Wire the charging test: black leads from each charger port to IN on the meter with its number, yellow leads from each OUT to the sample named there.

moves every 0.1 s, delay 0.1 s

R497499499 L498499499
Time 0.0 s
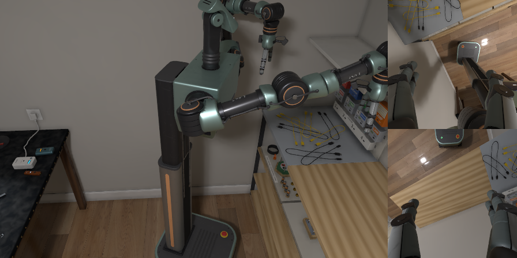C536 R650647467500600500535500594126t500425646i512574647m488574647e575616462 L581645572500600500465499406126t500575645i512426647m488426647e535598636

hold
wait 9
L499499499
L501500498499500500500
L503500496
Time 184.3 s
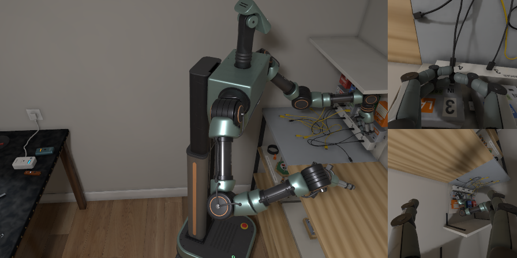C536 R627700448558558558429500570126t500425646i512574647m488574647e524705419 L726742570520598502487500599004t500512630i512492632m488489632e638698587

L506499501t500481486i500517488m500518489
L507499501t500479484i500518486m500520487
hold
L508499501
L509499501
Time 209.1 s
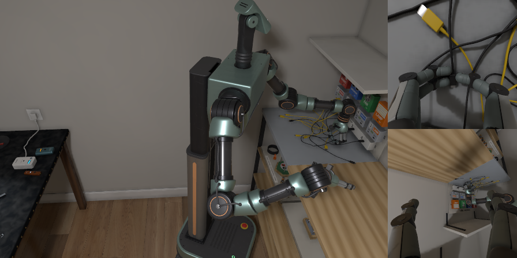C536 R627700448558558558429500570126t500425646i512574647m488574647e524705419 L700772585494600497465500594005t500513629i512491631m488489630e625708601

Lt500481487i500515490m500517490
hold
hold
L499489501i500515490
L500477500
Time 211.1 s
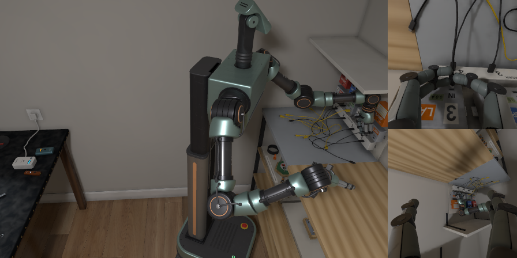C536 R627700448558558558429500570126t500425646i512574647m488574647e524705419 L724744570513599501493500600002t500510628i512492631m488489632e639696586

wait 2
L488502498
L478506494499501500500
L469516490497503501500
L467525487494506502500
L467537484490509504500
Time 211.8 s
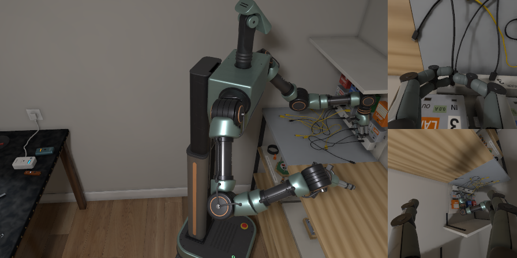C536 R627700448558558558429500570126t500425646i512574647m488574647e524705419 L715748567512599498496503600002t500510628i512492631m488489632e631705589

L473544482487511506500
L485543484489510505500
L498535487493507503500
L508523492496504502500
L512512496
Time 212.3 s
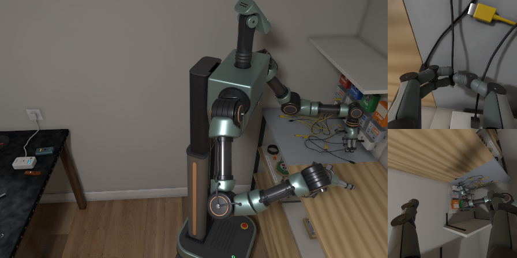C536 R627700448558558558429500570126t500425646i512574647m488574647e524705419 L707769558503598481510519598002t500510628i512492631m488489632e629707588

L509503499
hold
hold
hold
Li500516489m500519488
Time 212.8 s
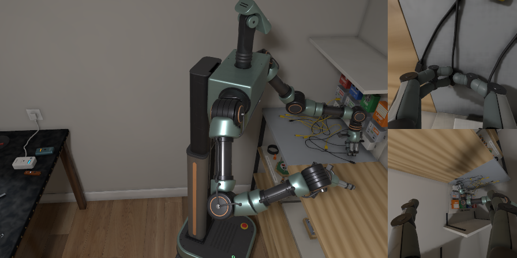C536 R627700448558558558429500570126t500425646i512574647m488574647e524705419 L710770558503598480511520597002t500510628i512492631m488489632e631705586

Lt500488492i500510493m500513492
Lt500500498i500498497m500501496
Lt500509502i500490500m500492499
Lt500511502i500488500m500491499
Lt500511502m500491500
Lt500504501i500496501m500496501
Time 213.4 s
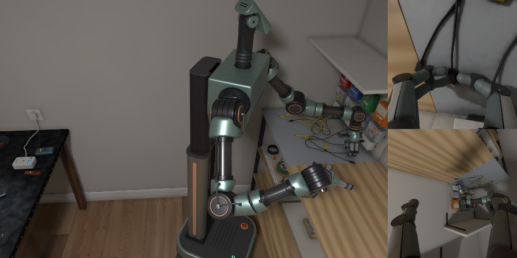C536 R627700448558558558429500570126t500425646i512574647m488574647e524705419 L710770558503598480511520597021t500520630i512482630m488482630e631705586

Lt500501500
hold
Lm500501500
hold
hold
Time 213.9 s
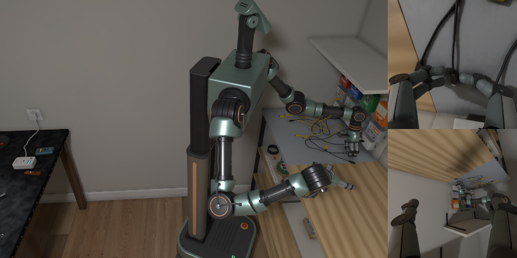C536 R627700448558558558429500570126t500425646i512574647m488574647e524705419 L710770558503598480511520597023t500521630i512481631m488481631e631705586

L499498500501500500500
L499494500505500499500
L499489499510500499500
L499485499513500498500
L499482499514500498500
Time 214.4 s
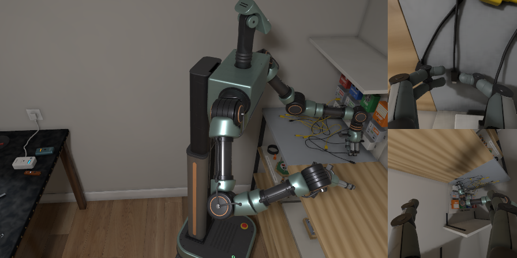C536 R627700448558558558429500570126t500425646i512574647m488574647e524705419 L710767557504600491511508599022t500521630i512481631m488481631e631706583

L499487500509500499500
hold
hold
L499499501
hold
